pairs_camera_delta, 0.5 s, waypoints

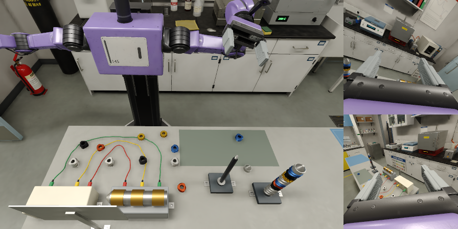R -713 -158 516, 74 56 -37, -66 51 -56, 94. L 193 -157 461, -12 82 -56, -95 -26 -17, 88. Base. Camera 1562, 1 -64 -76

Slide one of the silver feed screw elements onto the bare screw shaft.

R: position x=+0 y=+0 z=+0 | L: position x=-117 y=+74 z=+35 rotation rx=+5.3 ry=+14.3 rz=+6.4 grip=-3 | base forward=+0 left=+0 turn_left=+0.0
